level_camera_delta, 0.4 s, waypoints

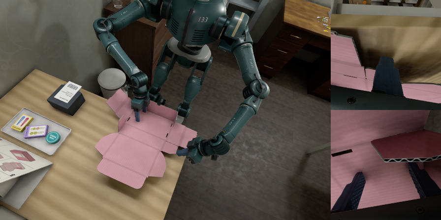R -34 810 430, 6 94 -35, 37 30 88, 70. L 161 791 226, -61 79 5, -41 -26 -87, 0. Base. Camera 1632, 10 86 50, 99 -12 0

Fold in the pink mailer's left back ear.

R498512498499500500499 L484501506500500500501 B500500500
